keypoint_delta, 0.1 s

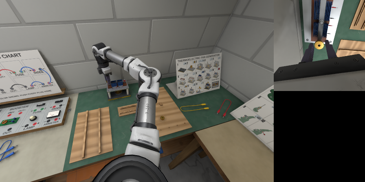R -211 449 583, 0 100 0, 56 0 -83, 35. Base. Camera 589, 0 69 72, 100 0 0

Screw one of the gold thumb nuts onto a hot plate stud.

R501501501483500479517500517
